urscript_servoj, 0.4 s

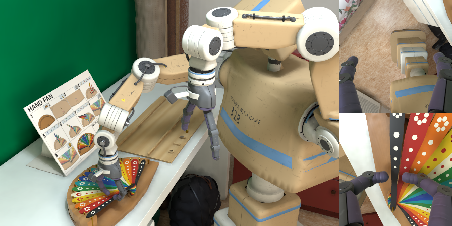R joints 97 4 -122 56 -65 21 -151, 496 -180 789, 0 0 -100, 44 -90 0, 19, tips 0 -19 130, 0 17 130. L joints 164 0 -142 82 -57 77 -110, 373 169 1168, 0 0 -100, 0 -100 0, 126, tips 0 75 146, 0 -74 147. Torso joints 436. Base. Camera 812 907 1678, -39 -80 -46, -90 44 0
servoj([1.6974, 0.0748, -2.1360, 0.9712, -1.1420, 0.3740, -2.6376]) # right
rq_move(216) # right
set_thumb([0.000, -0.019, 0.130]) # right
set_index([0.000, 0.017, 0.130]) # right
servoj([2.8606, -0.0010, -2.4839, 1.4389, -0.9977, 1.3386, -1.9240]) # left
rq_move(0) # left
set_thumb([0.000, 0.075, 0.146]) # left
set_index([0.000, -0.074, 0.147]) # left
set_torso([0.436])
set_base([0.000, 0.000, 0.0000])

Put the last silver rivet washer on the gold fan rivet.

servoj([1.7458, 0.4331, -1.9738, 1.5554, -1.2218, 0.1260, -2.2575]) # right
rq_move(215) # right
set_base([0.000, 0.000, 0.0001])
